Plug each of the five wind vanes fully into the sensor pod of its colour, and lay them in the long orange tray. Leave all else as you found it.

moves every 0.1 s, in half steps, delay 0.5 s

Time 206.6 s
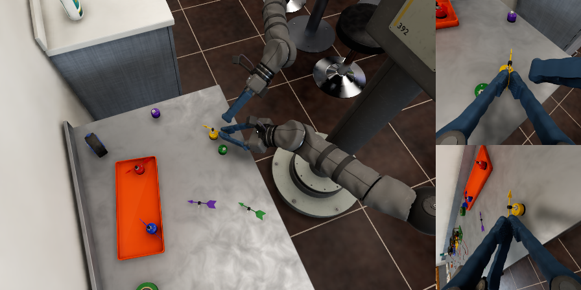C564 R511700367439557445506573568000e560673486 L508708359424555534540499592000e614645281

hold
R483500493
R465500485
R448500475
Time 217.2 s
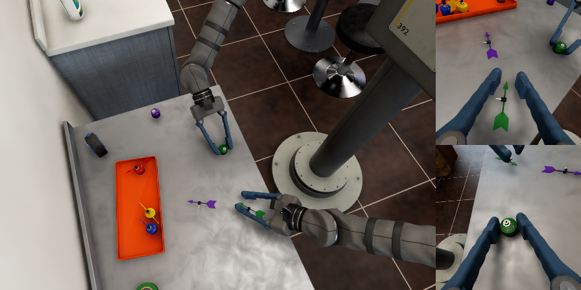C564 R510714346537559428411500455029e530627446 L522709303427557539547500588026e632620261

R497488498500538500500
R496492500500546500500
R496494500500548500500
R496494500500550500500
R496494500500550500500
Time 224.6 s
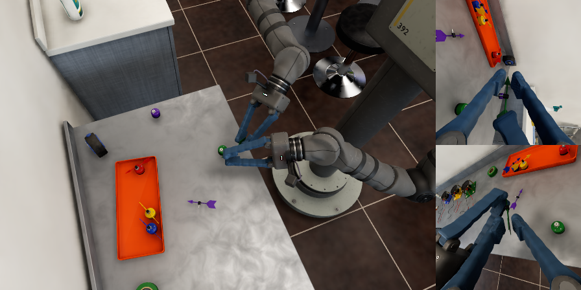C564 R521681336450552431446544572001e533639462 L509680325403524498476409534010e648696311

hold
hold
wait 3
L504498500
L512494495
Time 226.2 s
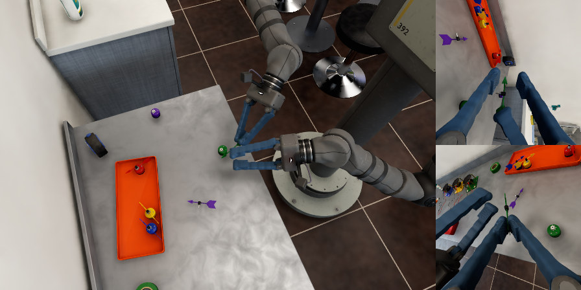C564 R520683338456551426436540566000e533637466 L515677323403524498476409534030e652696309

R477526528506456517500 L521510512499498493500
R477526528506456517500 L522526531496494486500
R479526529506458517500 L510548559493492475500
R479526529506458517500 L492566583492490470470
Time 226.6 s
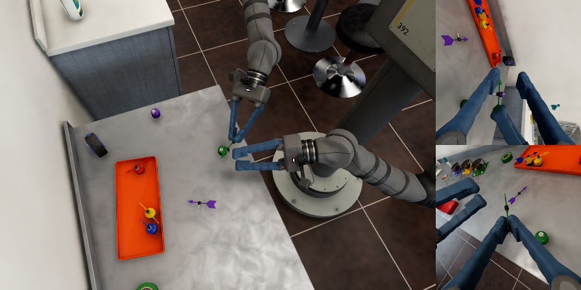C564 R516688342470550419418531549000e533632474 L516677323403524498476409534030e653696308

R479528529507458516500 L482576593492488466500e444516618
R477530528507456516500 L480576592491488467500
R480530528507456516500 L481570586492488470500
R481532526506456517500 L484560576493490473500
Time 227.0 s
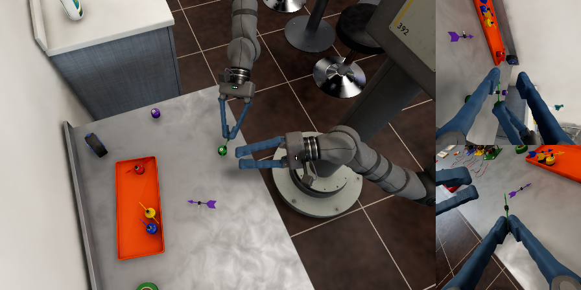C564 R512692346486550415406520528000e532622476 L519680325404529496472410534030e654697309

R483534525506458517500 L486548561494492478500
R489538519505462515500e495520468 L490534545496496484500
R493540512506474510500e497530477
R496532507503484506500 L499508511
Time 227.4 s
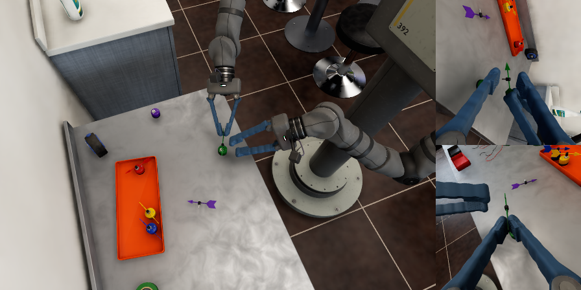C564 R508697351502552415401511505000e531613471 L516692340412545489454419536025e647700326

hold
R500508500
hold
hold
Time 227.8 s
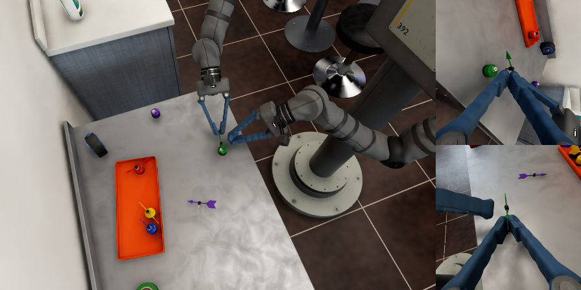C564 R506702355516556419402502481000e529613464 L514699349418555483443426536000e640699339

R500500500
R500500500
R500504496
R502508492503500499500
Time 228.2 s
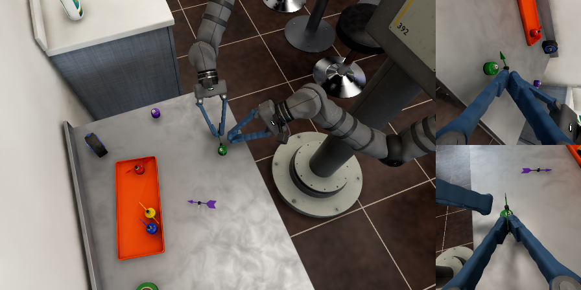C564 R506706355519557420403500477000e529617462 L513700350419556483442427536000e640698340

R502510492e500512496
R500510496e500514500
hold
hold
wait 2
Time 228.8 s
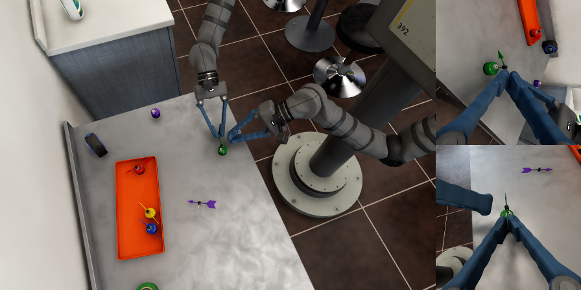C564 R506706354519557420403500477000e529617462 L513700350419556483442427536000e639698340

R500504500
R500506500
R500508500
R501506498
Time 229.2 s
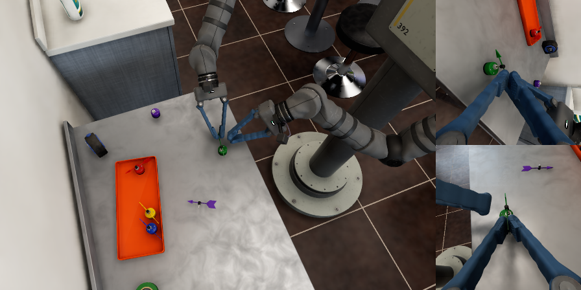C564 R506707354519558421403500477000e529619461 L513700350419556483442427536000e639698340

R500508500
hold
R500506500
hold
hold
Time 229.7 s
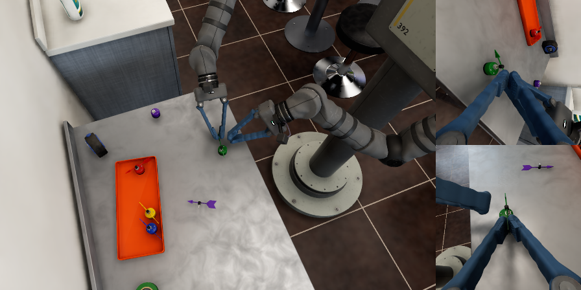C564 R506708354519558421403500477000e529619461 L513700350419556483442427536000e640698340

L482502487
L464504477
L452508468
L453514469
L467520477
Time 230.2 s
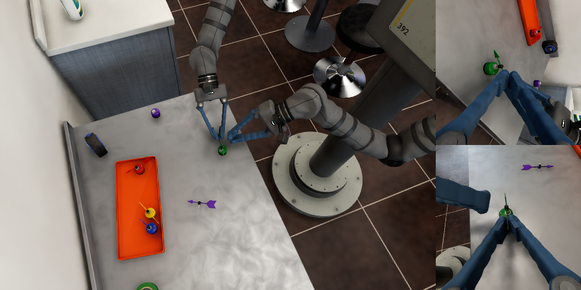C564 R506709354519557420403500477000e529620461 L513700350419556483442427536000e640698340

L482524487
R502506501 L494522494
R502508501 L501520498
R500510500 L503518499
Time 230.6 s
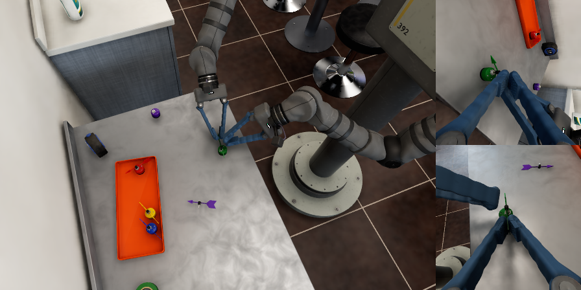C564 R506709354519557420403500477000e529620461 L509701347419556483442427536000e636697338

R500508500 L503520499
R500508500 L503524499501498498500
R500508500 L503524499
L503520499
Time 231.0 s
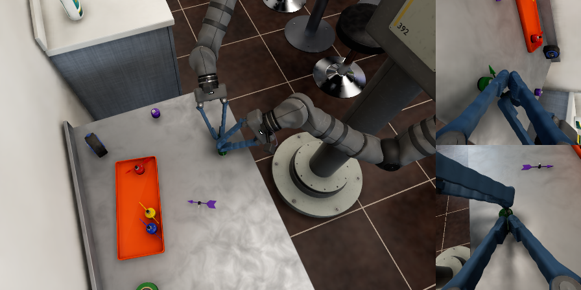C564 R506709354519557420403500477000e529620461 L505704344419556483442427536000e634696335

L502516501
L502502501
R500500500 L504486500
R500490500 L517466503
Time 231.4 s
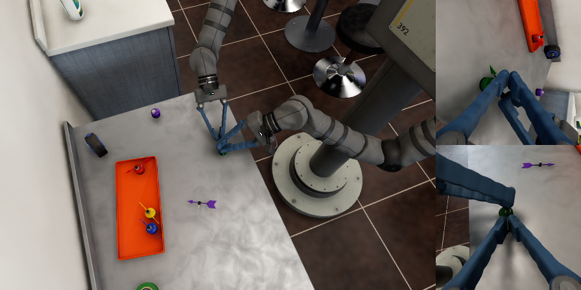C564 R506710354519558421403500477000e529621461 L505706344418555483443426536000e635696335

R498478499 L533446507
R494466494 L547440511
R489466491 L554444510
R489474491 L542462508
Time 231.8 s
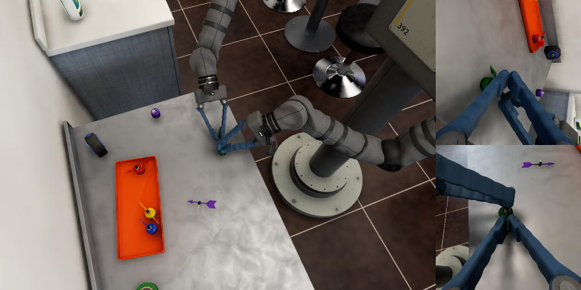C564 R506710354519558421403500477000e529621461 L505706344418555483443426536000e635696335

hold
hold
L502498501
hold
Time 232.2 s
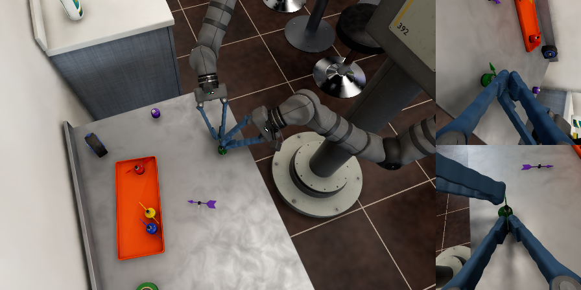C564 R506708354519558421403500477000e529619461 L509699345419556483442427536000e636697337

hold
R486490492499510502500 L488502484488510500526
R471480481499520502500 L475506467479520500500
R452478471497532501500 L463510451470528499500
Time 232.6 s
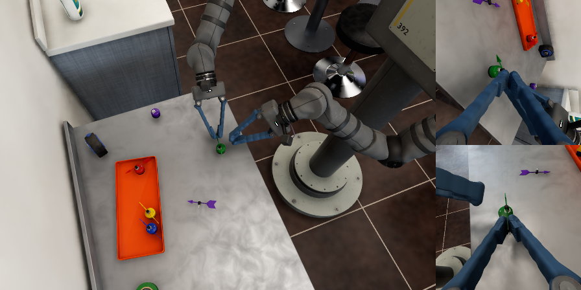C564 R504705353519558421403500477000e529617461 L514694346419556483442427536000e638698339

R442484465497540501500 L459512447469532498500
R437490462496544502500 L458512444466534499500
R435494461496546502500 L458512444466534499500
R432494461496546502500 L458512444466534499500e483460408
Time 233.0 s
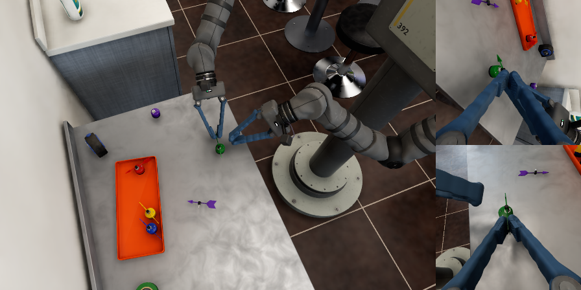C564 R503704352517558420402500479000e529617461 L514694345418555483443428539000e638698338

R432494461496548502500 L458512444466534499500
R432496461496548502500 L458512444466534499500
R434496462496548502500 L459512442466532499500
R433496464496546502500 L459514442466532499500
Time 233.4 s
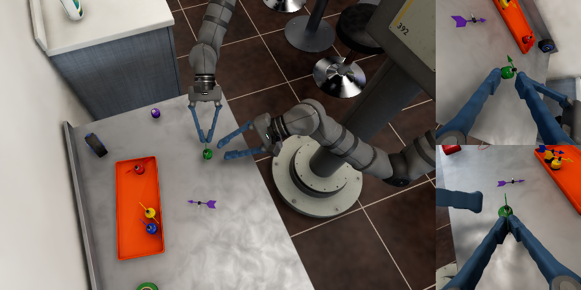C564 R494701347499557418400499501000e529617460 L507696337416553488451438561026e635694322

R431496463496546502500 L458514444469534498500
R431498463496548502500e504528445 L459514442469534498500
R434498462496548502500e505530438 L459512442466534499500
R436500463496548502500e507532431 L460514445466534499500
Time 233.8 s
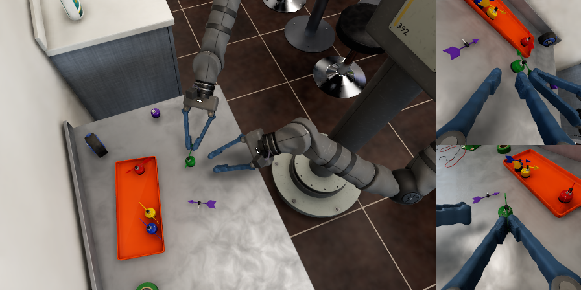C564 R483700340477555420404499527000e529619456 L500698328415552493464452580026e632687308

R436500463496546502500e511532424 L460516445466534499500
R434502462496546502500e517532413 L460518445466532499500
R435506465499548502500e523534403 L462522446468532500500
R435512465499548502500e531540393 L470530455472526500500
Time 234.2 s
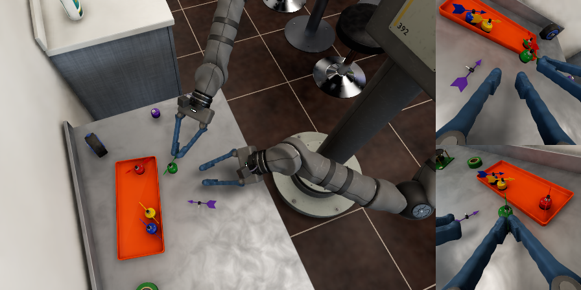C564 R472700334457553427414499550000e529622448 L493701319415552499480469593026e629678296

R440522468499546502500e541548388 L479536465479520500500
R455534474496540502500e548554396 L489530480487512499500
R472546484498532503500
R486544492498520503500
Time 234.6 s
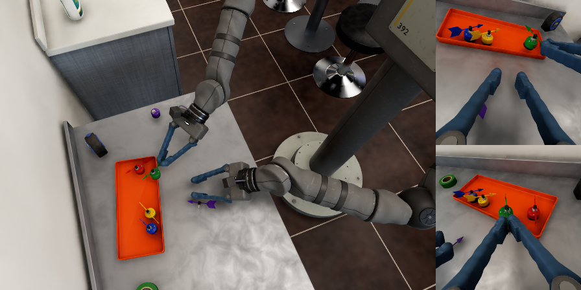C564 R461700328439552440429500571000e530627436 L486704310415553505498488599026e624667288

R495536497499510502500
R498524499
R500514500500502500513
R500508500
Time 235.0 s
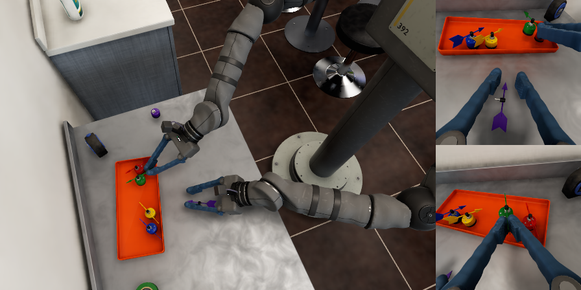C564 R452704323426551456449500586000e536633419 L483709304416554508509500600026e619661286

hold
hold
hold
hold
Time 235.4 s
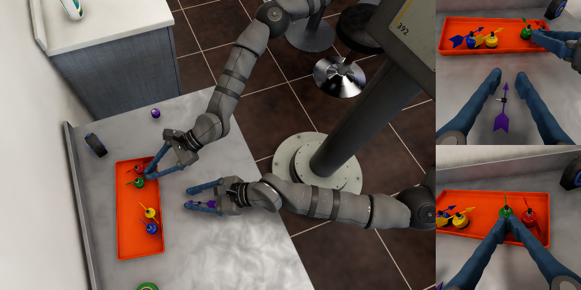C564 R451709322423550460454500589000e541640411 L483709304416554508510500600026e619660286

R500496500
R503474502
R506446506
R509416521501496498500
